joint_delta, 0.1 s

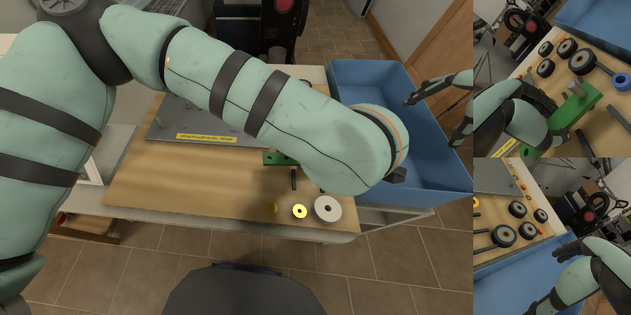R joints 65 107 -30 127 115 -71 50, 479 -292 148, 0 0 -100, 94 34 0, 81, tips 13 -10 103, 18 89 104, 3 90 105. L joints 121 24 -81 113 109 -119 160, 430 -85 68, 0 0 -100, -100 -9 0, 23, tips 13 -21 104, 17 -57 105, 3 -57 105. Torso joints 126. Base. Head 7 42. Camera 223 8 393, 51 10 -85, 12 -99 -4

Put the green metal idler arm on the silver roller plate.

R502502502500503498500500t500500500i500500500 L502573504506526492482486t501485496i500510497m500506498 T499 B500500500
